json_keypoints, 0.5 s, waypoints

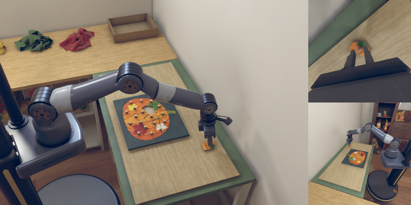R 655 -341 857, 12 -9 -99, -56 -83 0, 27. Base. Camera -31 -985 1915, 38 63 -67, 85 -52 0
{"arm": {"points": [640.1, -330.8, 975.5, 668.2, -321.8, 856.8, 641.8, -360.5, 856.9]}, "base": [0.0, 0.0, 0.000]}

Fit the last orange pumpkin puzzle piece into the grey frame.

{"arm": {"points": [639.9, -330.7, 956.2, 668.0, -321.7, 837.5, 641.6, -360.5, 837.6]}, "base": [0.0, 0.1, 0.000]}
